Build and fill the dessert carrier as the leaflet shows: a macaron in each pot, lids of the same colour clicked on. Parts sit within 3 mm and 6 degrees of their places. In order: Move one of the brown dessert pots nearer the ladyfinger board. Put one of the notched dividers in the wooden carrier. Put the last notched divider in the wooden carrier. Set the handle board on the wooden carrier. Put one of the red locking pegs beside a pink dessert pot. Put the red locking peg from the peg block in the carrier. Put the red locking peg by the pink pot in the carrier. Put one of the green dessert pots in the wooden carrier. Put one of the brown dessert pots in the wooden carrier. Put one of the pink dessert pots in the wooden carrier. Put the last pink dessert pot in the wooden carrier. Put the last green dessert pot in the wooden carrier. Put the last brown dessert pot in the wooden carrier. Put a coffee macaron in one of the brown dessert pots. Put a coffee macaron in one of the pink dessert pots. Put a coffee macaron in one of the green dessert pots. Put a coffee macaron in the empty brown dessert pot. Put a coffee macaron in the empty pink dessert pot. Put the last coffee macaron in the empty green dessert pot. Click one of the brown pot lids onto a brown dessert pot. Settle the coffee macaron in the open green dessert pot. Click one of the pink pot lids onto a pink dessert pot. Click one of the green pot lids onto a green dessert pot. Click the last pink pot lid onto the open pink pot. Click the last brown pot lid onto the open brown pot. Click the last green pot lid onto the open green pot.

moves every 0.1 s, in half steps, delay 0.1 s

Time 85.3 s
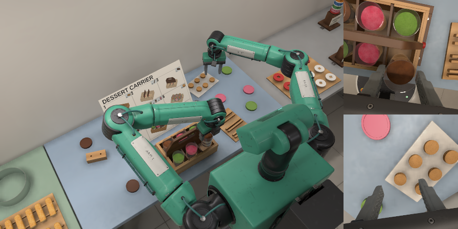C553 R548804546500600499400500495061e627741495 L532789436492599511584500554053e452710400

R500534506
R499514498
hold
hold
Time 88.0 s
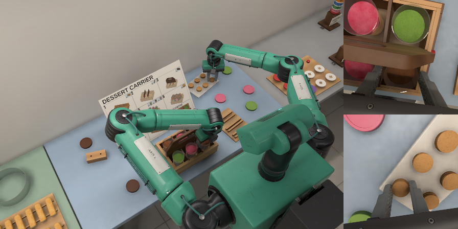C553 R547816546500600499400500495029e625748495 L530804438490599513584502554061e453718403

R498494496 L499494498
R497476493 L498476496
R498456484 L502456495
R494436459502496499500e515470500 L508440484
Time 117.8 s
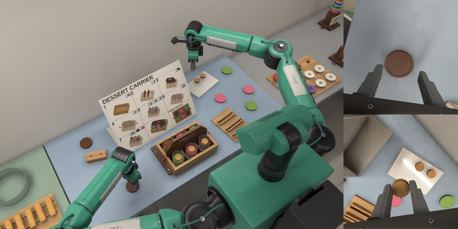C553 R521772527500600500509500600029e610720493 L450810392500600500426500567061e418731308

R534490399500524500500
R538506387500528500500
R538514381497530499500
R534518378497532499500
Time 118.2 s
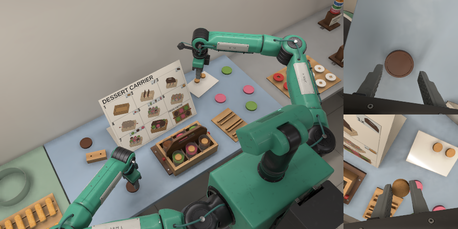C553 R528771505500600501528499596029e622719493 L450810392500600500426500567061e418731308

R523520378498532501500e514494498
R502522378498534501500
R480524378497534499500
R457524386499532498500
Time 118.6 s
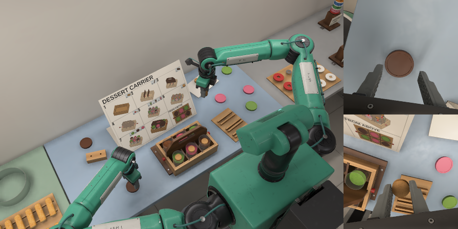C553 R531775480500600500550500586029e621717493 L450810392500600500426500567061e418731308

R437522394500532500500
R423520406498530501500
R413518415498530501500e388498479
R411518420500528500500e384496470
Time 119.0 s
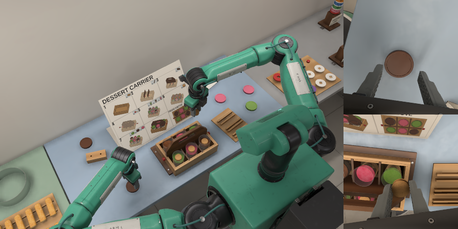C553 R516781458501600500569500572029e599717490 L450810392500600500426500567061e418731308

R411520420500524500500e386504465
R415528425499522503500e393514462
R423536432499518503500
R443546450501514502500
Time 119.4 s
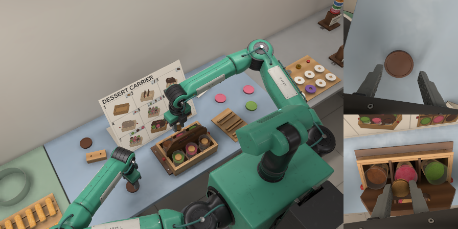C553 R497786442501600499581500559029e576718482 L450810392500600500426500567061e418731308

R466550469501508502500
R486544486
R498536496
R503518501
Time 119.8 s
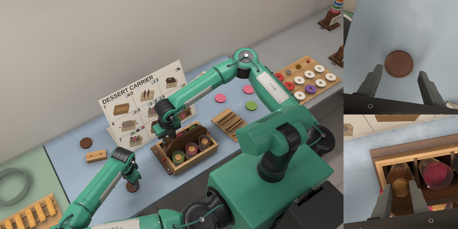C553 R489796436500600500584500554029e570724479 L450810392500600500426500567061e418731308

hold
hold
R502498499
R501498502
hold
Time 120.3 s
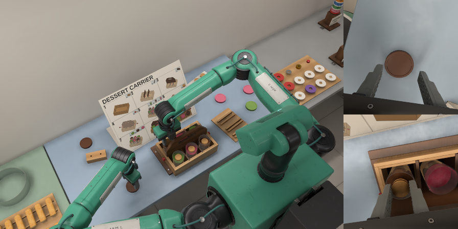C553 R489798436500600499584500555029e570724480 L450810392500600500426500567061e418731308

hold
hold
R502498499500502500513
hold
R502498499500500500500
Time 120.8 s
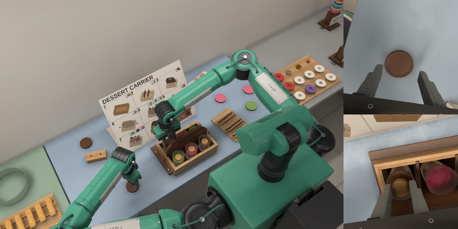C553 R489798436500600499584500554041e569724479 L450810392500600500426500567061e418731308

hold
R504488498
R504466498
R503438501
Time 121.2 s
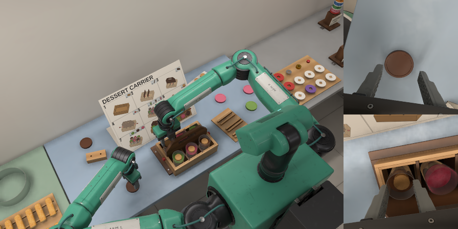C553 R489795436500600499584500554042e570723479 L450810392500600500426500567061e418731308

R503412501
R504394505500496500500
R508388514500492500500
R511400528500488500500
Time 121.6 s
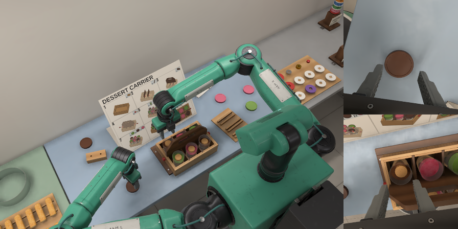C553 R490774437500600499582500557042e573712479 L450810392500600500426500567061e418731308

R517416543500484500500
R525436561500480500500
R532454582500476500500
R538472599500472500500
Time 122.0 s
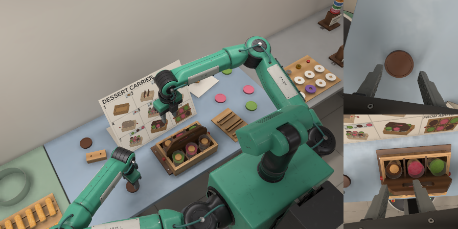C553 R493760447500600500575500566042e582708482 L450810392500600500426500567061e418731308

R541490611500468500500
R543500614500466500500
R543504614500464500500
R543504614500462500500
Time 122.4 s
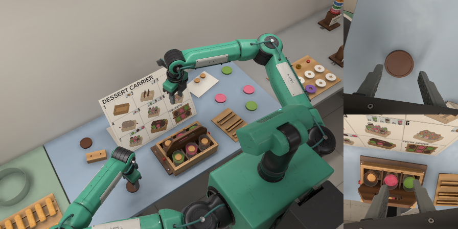C553 R503759475500600499554501584042e595712488 L450810392500600500426500567061e418731308

R543504616502462499500
R543504616502460499500e535512512
R543504614500460500500
R543504616501460502500
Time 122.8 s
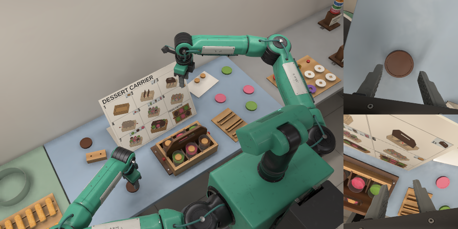C553 R511760500501600499527501596042e603715491 L450810392500600500426500567061e418731308

R543504616501460502500
R543506616502462499500
R542510613502464499500
R539522605501466502500
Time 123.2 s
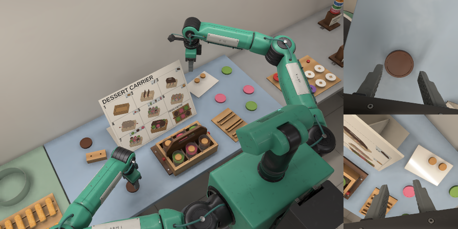C553 R520761525501600500499500600042e606719492 L450810392500600500426500567061e418731308

R535538591501470502500
R528558573503474501500
R523578556502476499500
R515596537500480500500
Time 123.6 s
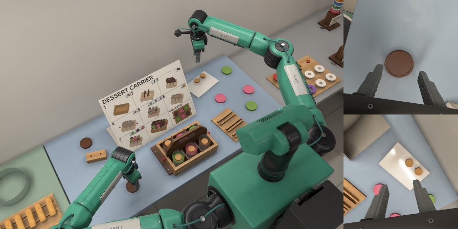C553 R526771541500600500481500598042e606726493 L450810392500600500426500567061e418731308

R508612519501482502500
R505614507503486501500
R504612500
R503592497
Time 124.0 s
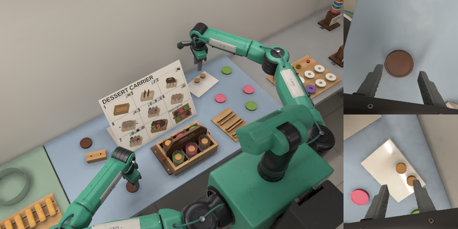C553 R527798545500600500469500595042e606738494 L450810392500600500426500567061e418731308

R501566497
R502538499
hold
hold
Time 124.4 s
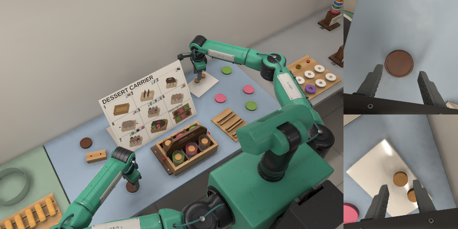C553 R527808545500600500469500595042e605743494 L450810392500600500426500567061e418731308

hold
hold
R501516497
R501530497
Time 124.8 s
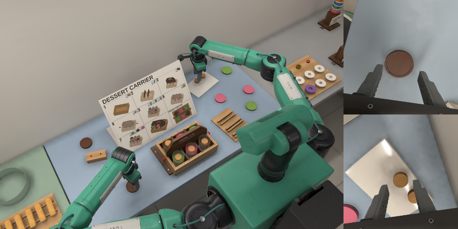C553 R527808545500600501469500595042e605744494 L450810392500600500426500567061e418731308

R502536499
R502528499
R504516498
hold
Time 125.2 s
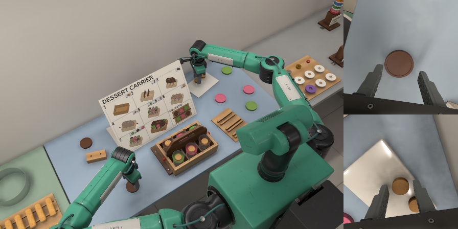C553 R527815545500600500470500595042e604747494 L450810392500600500426500567061e418731308

hold
R501498497
hold
hold
R502498499498500501486
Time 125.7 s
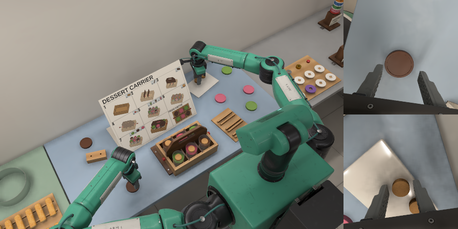C553 R527815545500600500470500595042e605747494 L450810392500600500426500567061e418731308

hold
R502498499500500500500
hold
R501486497
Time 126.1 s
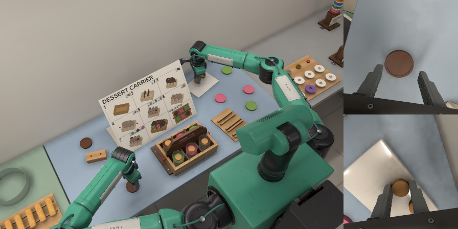C553 R527815545500600500470500595029e604747494 L450810392500600500426500567061e418731308

R504466498
R504438498
R502412499
R501392497500504500500e496444500
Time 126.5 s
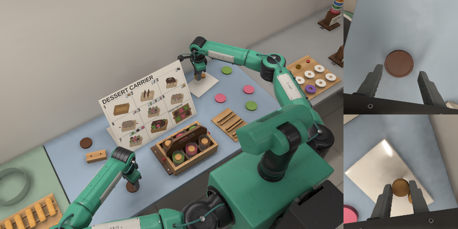C553 R527800545500600500470500595029e606741494 L450810392500600500426500567061e418731308

R501380497500510500500
R500382489500516500500
R498394475500520500500
R493412457500522500500
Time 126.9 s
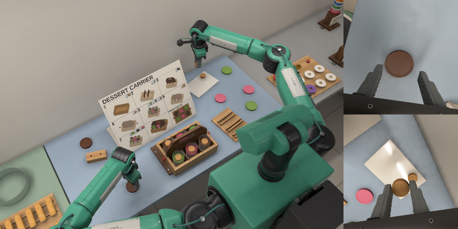C553 R527779542500600500480500598029e607728494 L450810392500600500426500567061e418731308

R488426440500526500500
R485446422499530498500
R479464403499534498500
R478478388500536500500
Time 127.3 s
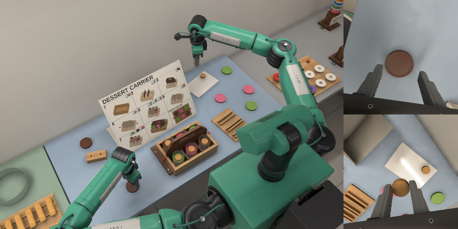C553 R522767523501600500505500600029e610722493 L450810392500600500426500567061e418731308

R476490384500540500500
R477496380498544501500
R473500377498544501500e485486495
R473498377498544501500
